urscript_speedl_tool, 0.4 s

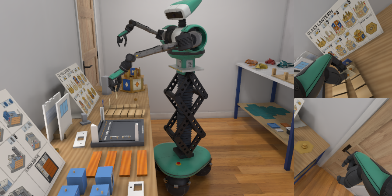R -233 173 2223, 0 100 0, -99 0 -14, 19, tips 15 24 124, 15 71 125, 6 43 74, -10 40 66, -22 39 59. L -204 384 1433, 1 100 0, 99 -1 11, 0, tips 15 -39 124, 24 -52 126, 6 -53 126, -9 -38 59, -22 -42 51. Base. Camera 513, -1 30 96, 100 2 0

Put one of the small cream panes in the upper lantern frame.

speedl(in_tool([0.000, 0.000, 0.000, 0.00, 0.00, 0.00]), a=5) # right
rq_move(206) # right
set_thumb([0.000, 0.000, 0.000]) # right
set_index([0.000, 0.000, 0.000]) # right
set_middle([0.000, 0.000, 0.000]) # right
set_ring([0.000, 0.000, 0.000]) # right
set_little([0.000, 0.000, 0.000]) # right
speedl(in_tool([0.029, 0.004, -0.095, 0.00, 0.00, 0.04]), a=5) # left
rq_move(253) # left
set_thumb([0.000, 0.000, 0.000]) # left
set_index([0.000, 0.000, 0.000]) # left
set_middle([0.000, 0.000, 0.000]) # left
set_ring([0.000, 0.000, 0.000]) # left
set_little([0.000, 0.000, 0.000]) # left
set_base([0.000, 0.000, 0.000])
